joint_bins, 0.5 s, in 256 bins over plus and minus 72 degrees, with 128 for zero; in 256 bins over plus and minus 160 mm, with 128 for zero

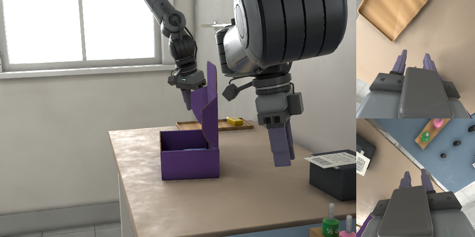R joints -2 40 -72 124 46 -90 71, 208 -153 938, 14 -11 -98, -66 -75 -1, 30. L joints -20 85 -38 107 -18 -27 119, 267 512 913, 26 12 -96, 46 -89 1, 46. Torso joints 629. Base. Camera -196 -833 1182, 28 94 -21, 96 -29 -3

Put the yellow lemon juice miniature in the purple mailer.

128 128 128 128 128 128 128 81 176 89 142 76 70 115 166 125 129 128 128 128
